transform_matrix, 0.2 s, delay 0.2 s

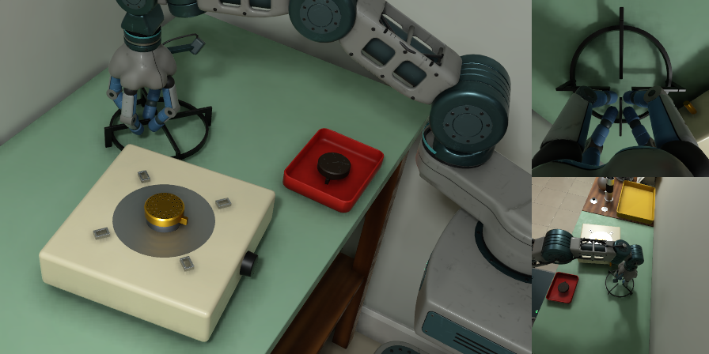R 724 83 46, 0 0 -100, -20 98 0, 21, tips 0 -20 158, 20 0 158, 0 20 157, -19 0 158. Camera 62 938 912, 32 -67 -67, -85 -51 10
matrix: -0.980 -0.198 0.000 0.724 -0.198 0.980 -0.003 0.083 0.001 -0.003 -1.000 0.046; gripper: 0.021; thumb: 0.000 -0.020 0.158; index: 0.020 0.000 0.158; middle: 0.000 0.020 0.157; ring: -0.019 0.000 0.158

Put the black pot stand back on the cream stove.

matrix: -0.980 -0.197 -0.001 0.724 -0.197 0.980 -0.003 0.084 0.002 -0.003 -1.000 0.046; gripper: 0.010; thumb: 0.000 -0.014 0.158; index: 0.015 0.000 0.157; middle: 0.000 0.015 0.157; ring: -0.014 0.000 0.158
